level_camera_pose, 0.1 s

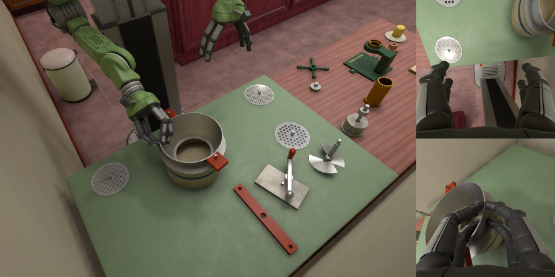R -142 573 428, 49 49 -72, -85 45 -28, 0, tips 19 -7 146, 18 5 145, -18 5 145, -18 -7 146. L 43 472 701, -4 99 -15, -87 -11 -48, 126, tips 18 74 147, 18 -74 147, -18 -74 147, -18 74 147. Base. Camera 707, -2 80 60, 100 3 0
R464643357549549428415545472000t500500500i500500500m500500500r500500500 L511618425496599485413489452126t500500500i500500500m500500500r500500500 B500500500

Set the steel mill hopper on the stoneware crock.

R464644357550549428415546472000t501535474i500459467m500457464r500544462
